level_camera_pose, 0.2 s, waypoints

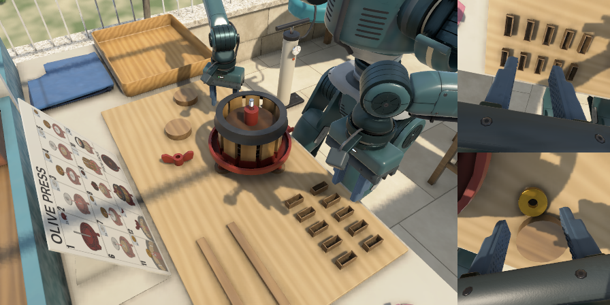R -20 613 813, 0 100 0, -95 0 30, 56. L 209 470 374, 1 100 0, -50 1 86, 36. Base. Camera 694, -1 71 70, 100 1 0
R495653453500600500405500530056 L552617343501600500450501586036 B500500500

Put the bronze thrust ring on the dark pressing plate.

R495656453 L552618343 B499500500
